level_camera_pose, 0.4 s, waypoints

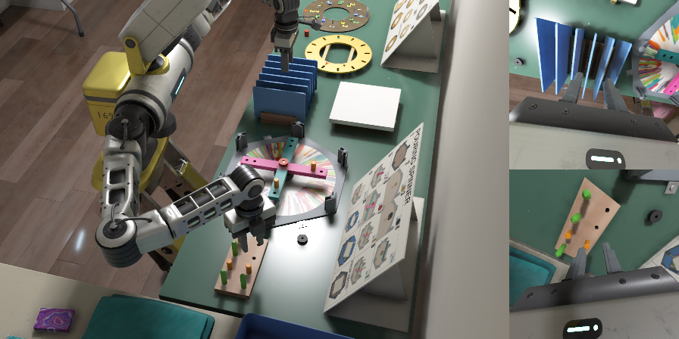R -61 1124 890, 0 100 0, 88 0 48, 31. L 48 1043 1506, 0 100 0, -28 0 -96, 41. Base. Camera 1227, -3 70 71, 100 5 0
R485781472500600500588500548031 L512761627500600500472500404041 B500500500

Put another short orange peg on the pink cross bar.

R482789467500600500588500548031
